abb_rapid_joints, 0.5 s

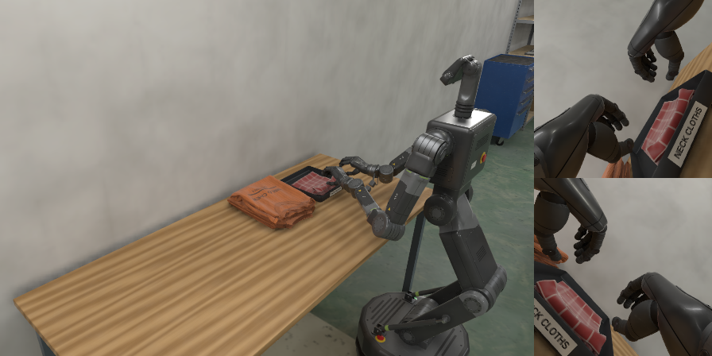R joints 50 32 -98 97 -51 -67 102, 529 -63 106, 82 3 -56, 54 28 80, 22, tips 15 28 124, 21 65 125, 4 65 125, -13 66 122, -27 68 110. L joints 8 20 -35 101 -44 -19 44, 522 74 104, 80 -6 -60, -51 47 -72, 22, tips 15 -28 124, 21 -65 125, 4 -65 125, -12 -66 121, -27 -68 109. Torso joints 364. Base. Camera -500 1651 992, 61 -67 -43, -74 -68 2
T_ROB_R: MoveAbsJ [50.5,31.6,-97.7,97.3,-51.2,-67.2,101.8], vmax, fine, tool0;
T_ROB_R: g_MoveTo 22.5;
T_ROB_R: Set_thumb [14.9,27.8,124.2];
T_ROB_R: Set_index [21.1,65.1,125.1];
T_ROB_R: Set_middle [4.2,65.5,125.2];
T_ROB_R: Set_ring [-12.9,66.3,121.9];
T_ROB_R: Set_little [-27.3,68.2,109.6];
T_ROB_L: MoveAbsJ [8.3,19.8,-35.1,101.1,-44.0,-19.5,44.1], vmax, fine, tool0;
T_ROB_L: g_MoveTo 21.9;
T_ROB_L: Set_thumb [14.8,-28.3,124.1];
T_ROB_L: Set_index [20.9,-65.1,125.2];
T_ROB_L: Set_middle [4.2,-65.5,124.9];
T_ROB_L: Set_ring [-12.5,-66.1,121.3];
T_ROB_L: Set_little [-27.4,-67.6,109.3];
Set_torso [364.4];
Set_base [0.0,0.0,0.0];

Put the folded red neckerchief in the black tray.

T_ROB_R: MoveAbsJ [50.5,31.7,-97.7,97.7,-51.1,-67.3,101.6], vmax, fine, tool0;
T_ROB_R: g_MoveTo 22.3;
T_ROB_R: Set_thumb [14.5,27.2,124.5];
T_ROB_R: Set_index [21.0,65.1,125.2];
T_ROB_R: Set_middle [4.1,65.3,125.1];
T_ROB_R: Set_little [-27.2,68.4,109.7];
T_ROB_L: MoveAbsJ [8.4,20.0,-35.2,101.4,-43.7,-19.8,43.9], vmax, fine, tool0;
T_ROB_L: g_MoveTo 22.1;
T_ROB_L: Set_thumb [15.0,-27.7,124.0];
T_ROB_L: Set_index [21.3,-64.9,125.2];
T_ROB_L: Set_middle [4.2,-66.1,125.1];
T_ROB_L: Set_ring [-12.6,-65.4,121.2];
T_ROB_L: Set_little [-27.2,-67.5,109.4];
Set_base [-0.1,0.2,0.0];
